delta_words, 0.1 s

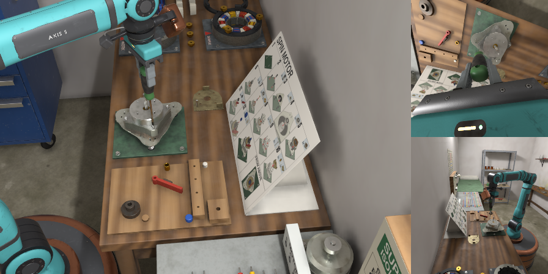R -160 751 925, 0 100 -1, -57 1 82, 31. Camera 1801, -1 73 69, 100 1 0

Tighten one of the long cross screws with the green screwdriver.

R left 1 away 1 ccw 34 tipleft 1 close 10
